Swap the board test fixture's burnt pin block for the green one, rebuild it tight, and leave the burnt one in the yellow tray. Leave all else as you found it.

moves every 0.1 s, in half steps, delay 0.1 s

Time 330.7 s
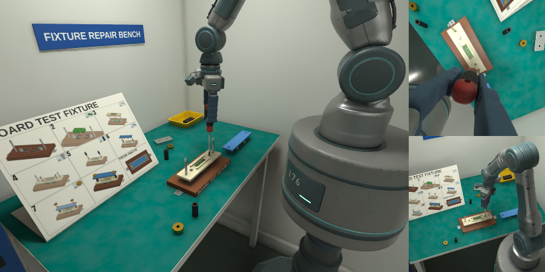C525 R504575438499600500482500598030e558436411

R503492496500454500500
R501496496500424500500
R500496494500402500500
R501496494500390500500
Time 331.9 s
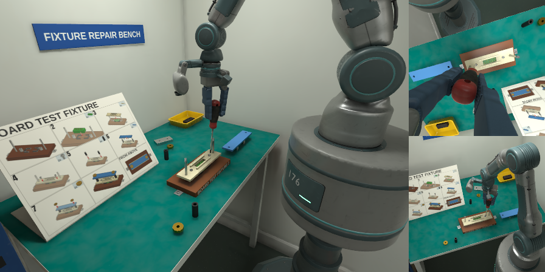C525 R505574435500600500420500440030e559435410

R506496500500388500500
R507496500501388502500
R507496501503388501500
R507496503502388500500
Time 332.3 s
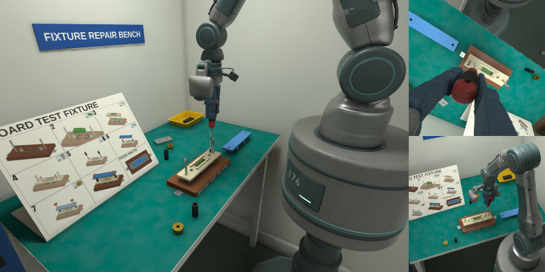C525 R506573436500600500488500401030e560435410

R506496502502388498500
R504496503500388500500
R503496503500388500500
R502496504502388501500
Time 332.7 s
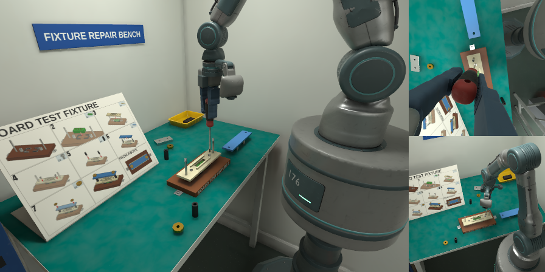C525 R506573436500600500564500423030e560435410

R503496503503388500500
R502496503503388501500
R501496502502392499500
R500496502500412500500
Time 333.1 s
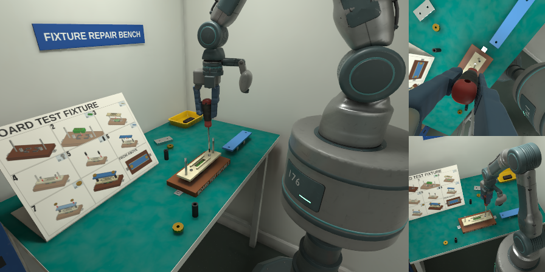C525 R506573437500600501600500494030e560435410

R502496500500436500500
R502496500500464502500
R502496499
hold
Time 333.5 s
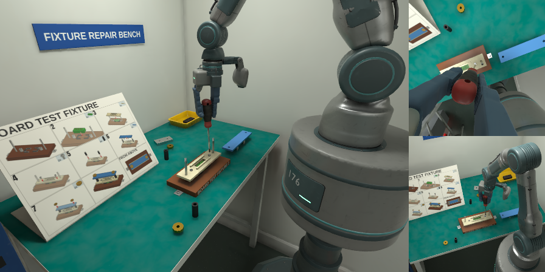C525 R506573438500600500594500534030e560435411

hold
R503504499
R503512499500498500500
R503516499
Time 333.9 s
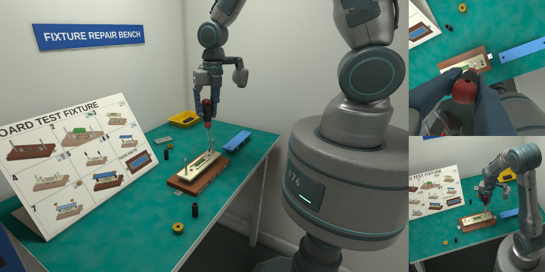C525 R506574437500600500594500533030e559435411

R503514499500504500500
R505506498500524500500
R506504496500546500500
R506502493500576500500
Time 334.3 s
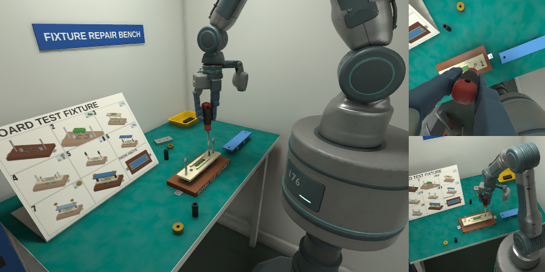C525 R506576437499600500597501523030e558436412

R505502493500600500500
R504502492498610500500
R503502493498612498500
R502502493497614499500
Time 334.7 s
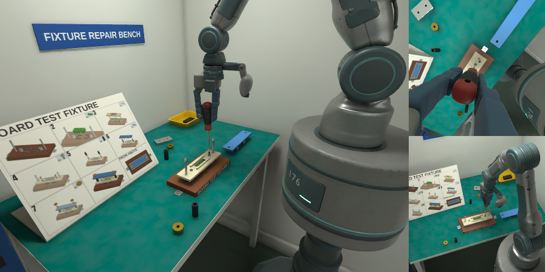C525 R506576436500600501589501455030e558436411

R500502493498614501500
R499502493500612500500
R496502495498612499500
R497502497497614501500
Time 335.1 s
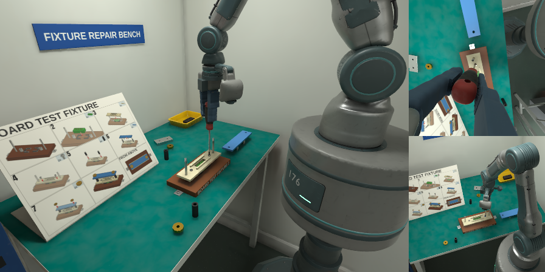C525 R505576435501600501529501404030e557436411

R498502500500614502500
R498502500500612502500
R497502503500612500500
R497502503500614500500
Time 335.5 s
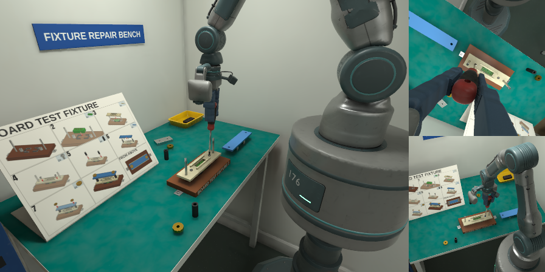C525 R504576435501600500450500413030e557436411

R499502506500614500500
R502502507501614501500
R503502506503612499500
R504502506503612499500
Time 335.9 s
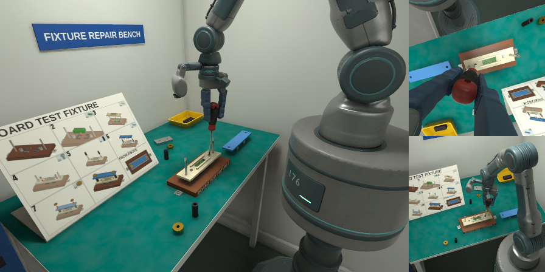C525 R503576436500600498403499478030e556437412

R507502505502614498500
R508502505502614498500
R509502504501612498500
R510502502501612497500
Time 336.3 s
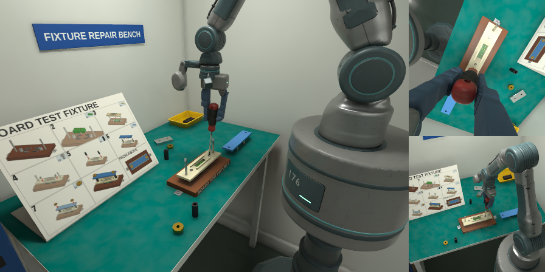C525 R503576437499600498417500555030e557437412

R510502500502610496500
R508502499501590496500
R507502499500566496500
R507502498499536497500
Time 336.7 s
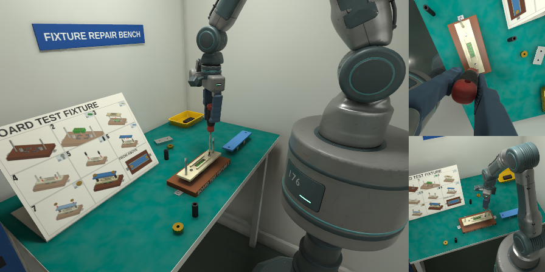C525 R504576438499600500472500596030e557436412

hold
R505502497500502498500
hold
hold
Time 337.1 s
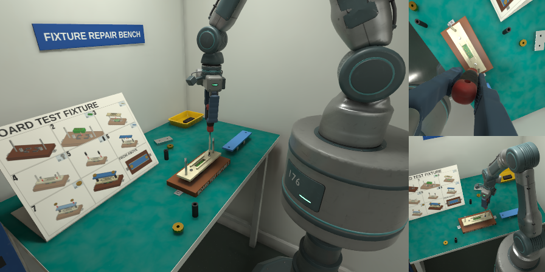C525 R504576438499600500483500598030e557436412

R502494498
R503486496500496498500
R501484496500478498500
R499490496500454500500
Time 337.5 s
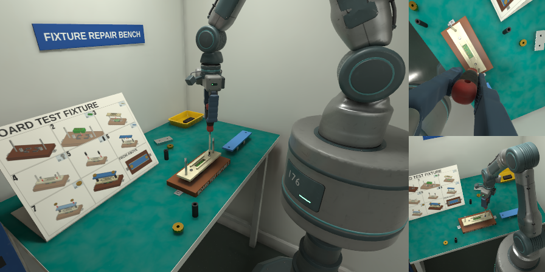C525 R504575438500600500480500598030e558436411

R499496496500424500500
R500498494500402500500
R501496494499390502500
R502496494500388503500
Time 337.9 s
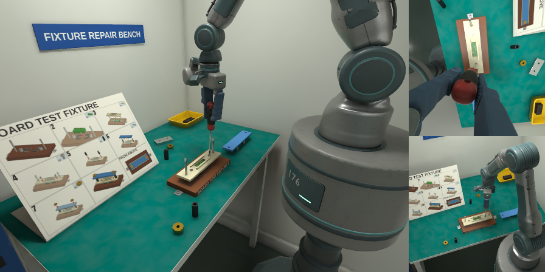C525 R504574437500600500429500570030e558436411

R503496495501388502500
R503496494500390500500
R505494495500390500500
R506496496500388500500
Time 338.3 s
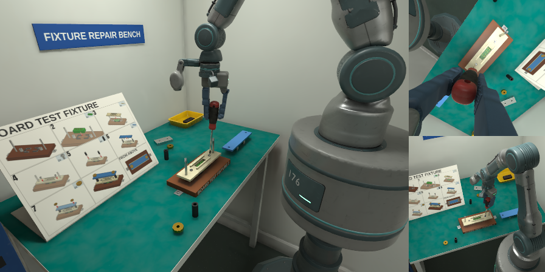C525 R504574436500600499400500497030e558436411

R507496495500388500500
R506496496500388500500
R506496497500388500500
R508496500501388501500
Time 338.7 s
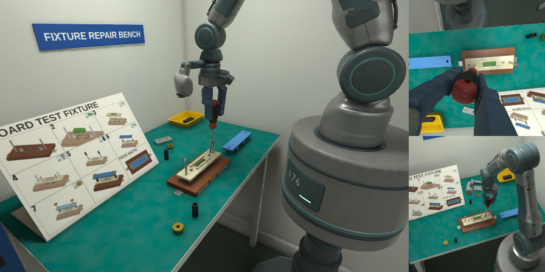C525 R504574435500600499433500425030e559435410

R508494501501388502500
R507494501500388500500
R506496501502388498500
R504498502502388500500
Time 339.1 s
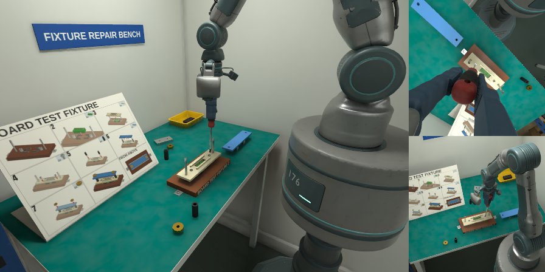C525 R506573435500600499509499400030e559435410

R504496503502388500500
R505496504500388500500
R505496503500388500500
R503496503501388501500
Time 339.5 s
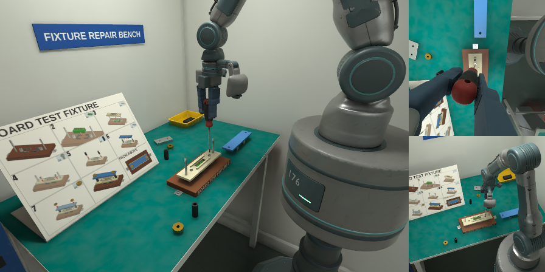C525 R506573436501600500579499438030e560435410

R502494503503388501500
R501496504502392499500
R500496502502412500500
R500496500500436500500
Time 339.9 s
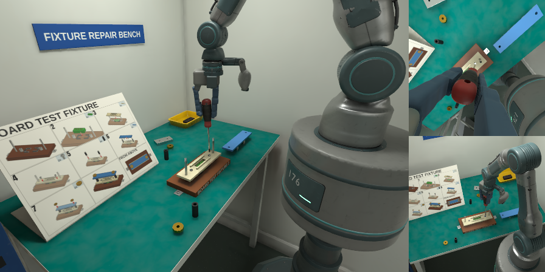C525 R506573437501600500599499512030e560435411

R502496498500464502500
hold
hold
hold
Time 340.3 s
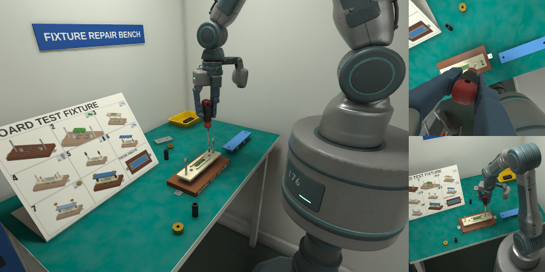C525 R506573437500600500594500534030e560435411

R503504499500500500500
R502510501
R502516501
R503514499500504500500
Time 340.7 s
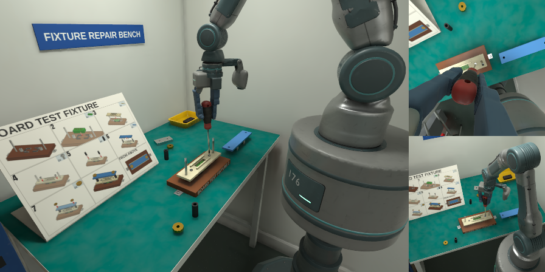C525 R505575437500600500594500534030e558436411

R505508498500522500500
R506502496500546500500
R504502495500576500500
R503502492500600500500
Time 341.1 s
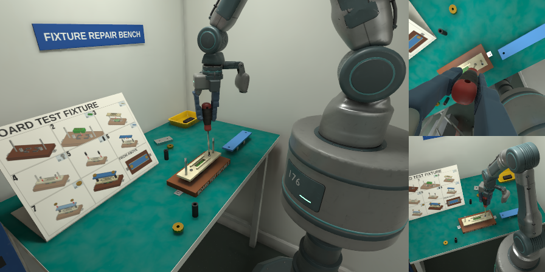C525 R506576437500600500600500503030e558436411

R502502494500610500500
R501502494498612500500
R500502496498614501500
R500502496498614501500
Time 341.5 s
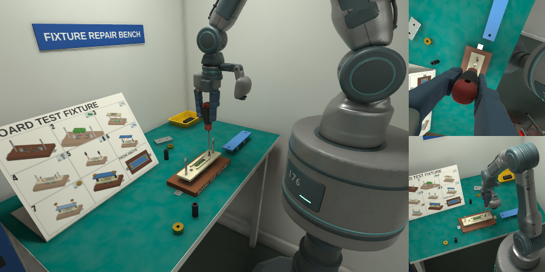C525 R506576436501600500571500430030e557436411

R499502496500612500500
R498502496500612500500
R499502497500612500500
R498502498500614502500
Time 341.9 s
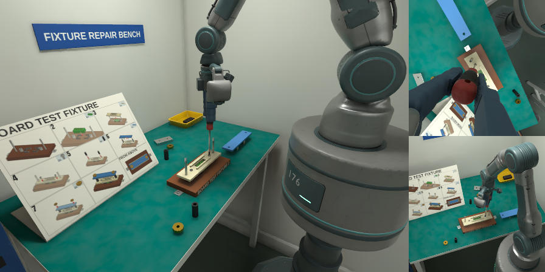C525 R505576435501600499498499400030e557436411

R498502500500614502500
R498502500500612500500
R499502503500612500500
R500502503500614500500
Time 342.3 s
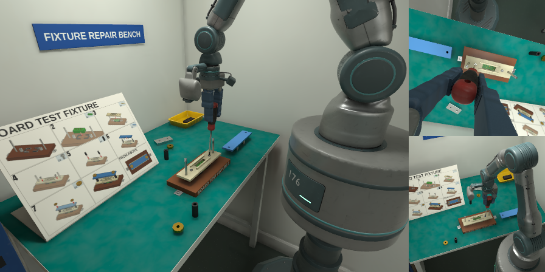C525 R504576436501600499426499433030e556437412

R501502501501614501500
R502502504503614499500
R503502503503612499500
R503502504500612500500
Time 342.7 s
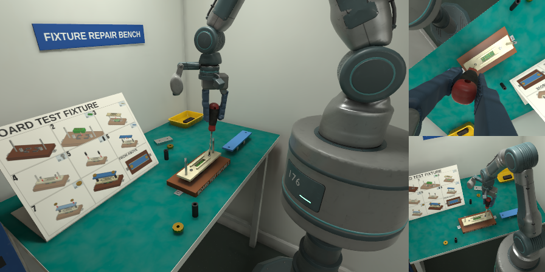C525 R503576436500600499400500508030e556437412

R506502503500612500500
R507502504500614500500
R505502502501614497500
R506502501500610497500
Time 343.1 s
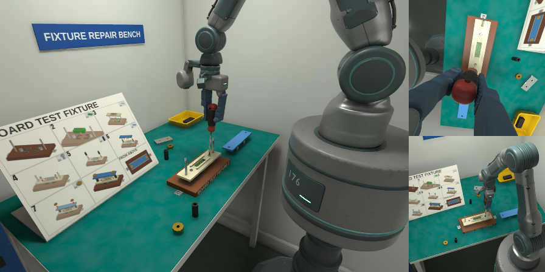C525 R503576437499600499437500578030e557437412

R506502499501590498500
R507502499500566500500
R504502499500536500500
hold
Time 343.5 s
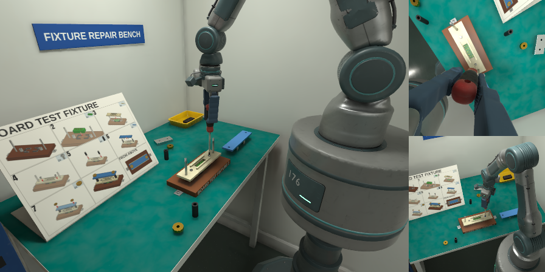C525 R504576438499600500482500598030e557437412

hold
R504502499500500500500
hold
R504494499
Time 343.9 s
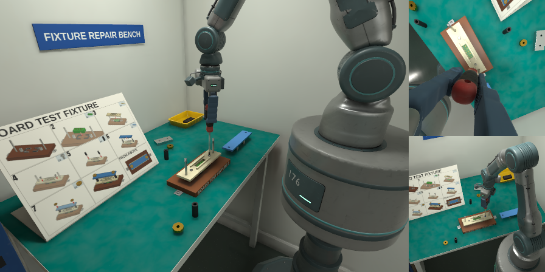C525 R504576438499600500483500598030e557437412

R503486496500496500500
R501484496500478500500
R501490496500454500500
R501496496500424500500
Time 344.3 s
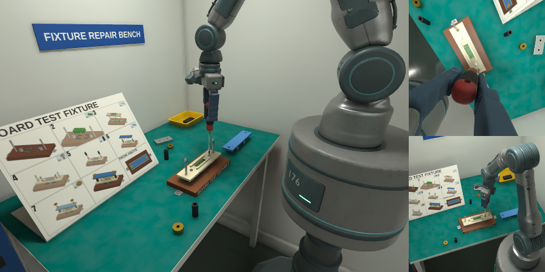C525 R504574437500600500467500594030e558436411

R500496494500402500500
R501496494502390501500
R502496494502388501500
R505496493500388500500
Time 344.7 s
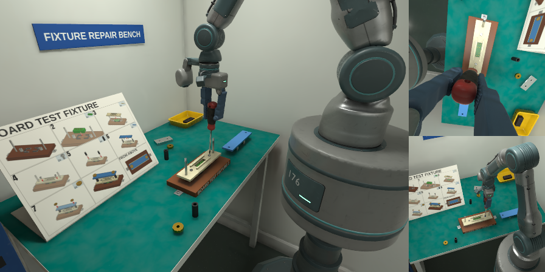C525 R503574436500600500411500546030e558436411

R505496493500390500500
R505496495500390500500
R506496496500388502500
R506496497500388500500
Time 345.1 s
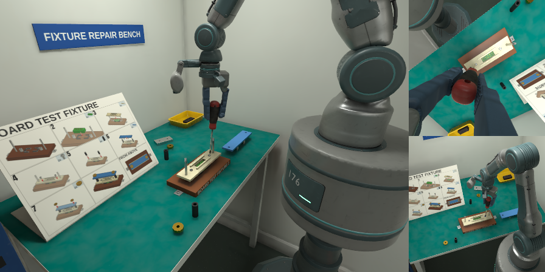C525 R504574436500600500405500467030e558435410

R507496498500388500500
R505494499500388500500
R507494498500388500500
R507496500500388500500
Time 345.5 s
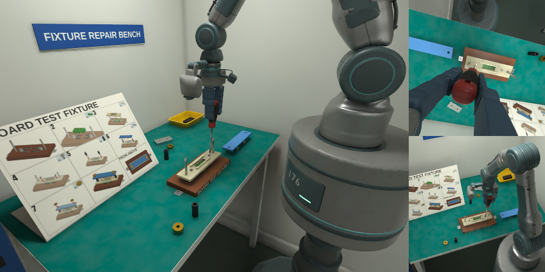C525 R505574435500600499459499409030e559435410

R507496501502388499500
R507496503502388500500
R506496502502388500500
R506496503500388500500
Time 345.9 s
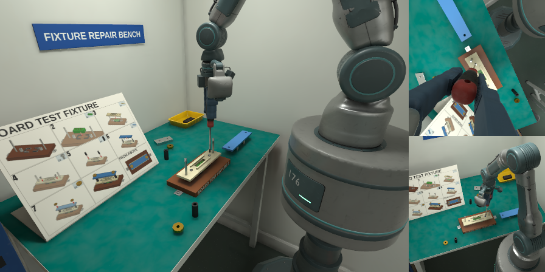C525 R506574436501600500538500408030e559435410

R505496504500388500500
R502496504502388501500
R503496503501388501500
R501496502501388502500
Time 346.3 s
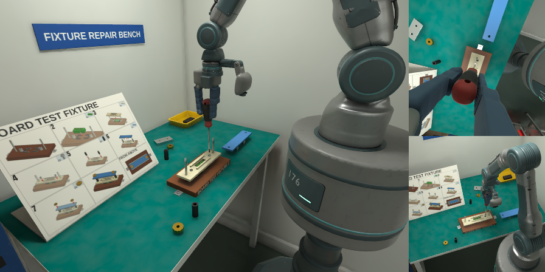C525 R506573437500600500593500464030e560435411

R501496502502392499500
R500496502502412500500
R502496500502436500500
R504496501500464502500
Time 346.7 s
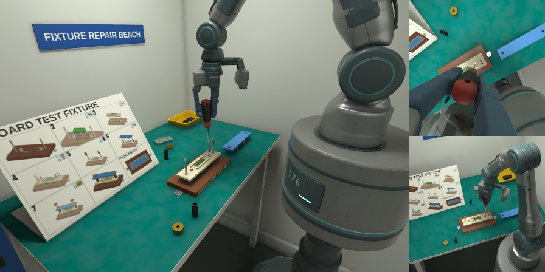C525 R505573437501600501596499528030e560435411

hold
hold
hold
R501504498
R501512498
